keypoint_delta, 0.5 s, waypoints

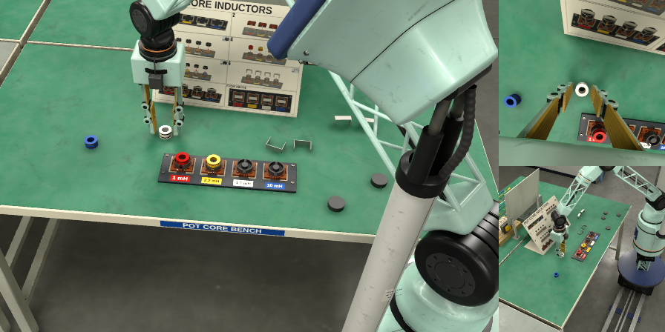R -182 1027 1109, 0 100 0, 100 0 -6, 49. Base. Camera 1065, 3 73 68, 100 -5 0

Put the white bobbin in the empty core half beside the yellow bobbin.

R500500500529500498471500502 B500500500
